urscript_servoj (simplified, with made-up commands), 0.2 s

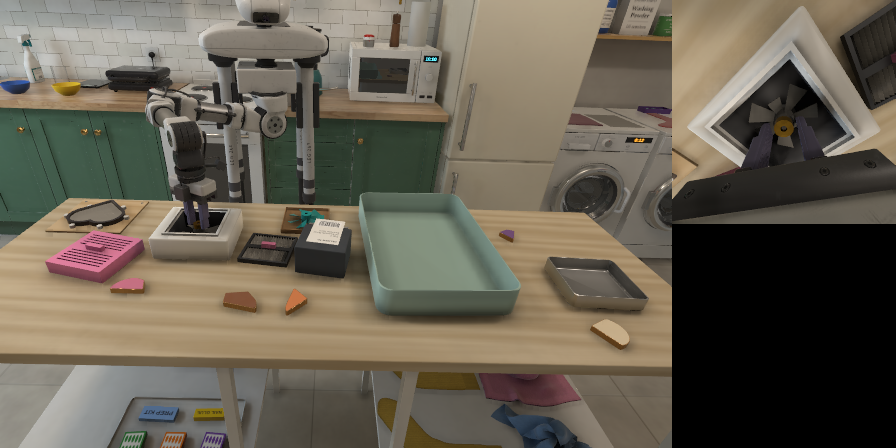R joints 69 105 -89 93 -76 90 61, 740 -198 63, 0 -1 -100, 60 80 -1, 34. Torso joints 554. Base. Camera 1659 -14 567, -85 16 -50, 17 98 3
servoj([1.2029, 1.8297, -1.5567, 1.6207, -1.3193, 1.5771, 1.0677])
rq_move(176)
set_torso([0.554])
set_base([0.000, 0.000, 0.0000])

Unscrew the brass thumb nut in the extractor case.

servoj([1.2011, 1.8672, -1.5927, 1.6171, -1.2802, 1.5447, 1.5529])
